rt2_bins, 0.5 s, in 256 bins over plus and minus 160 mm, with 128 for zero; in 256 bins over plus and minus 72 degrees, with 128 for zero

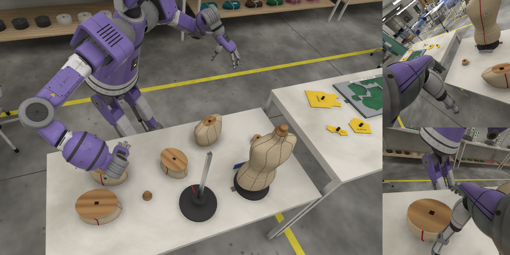R 168 -388 848, -37 -9 -93, -22 97 0, 96, tips 15 -35 107, 21 129 108, 4 130 109, -13 130 105. L 405 225 1062, 0 0 -100, -100 0 0, 96, tips 15 12 123, 21 -106 124, 4 -106 125, -13 -107 122. Base. Camera 647 -770 1788, -22 59 -78, 90 43 7

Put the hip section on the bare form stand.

0 120 127 112 128 128 128 0 128 130 131 128 123 132 128 124 132 128 124 132 128 128 128 128 128 128 0 128 128 128 128 128 128 128 128 128 128 128 128 128 128 128
